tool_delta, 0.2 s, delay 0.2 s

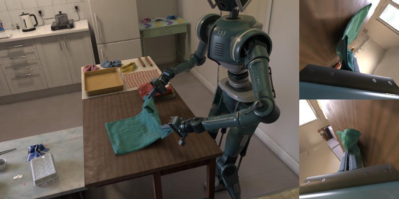R -69 773 1445, -67 51 -54, 53 84 13, 3. L 9 775 1106, -75 39 53, -52 -85 -11, 3. Base. Camera 1656, -4 48 88, 100 9 0

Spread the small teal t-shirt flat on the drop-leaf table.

R489546474497503501498 L480455479503500498499
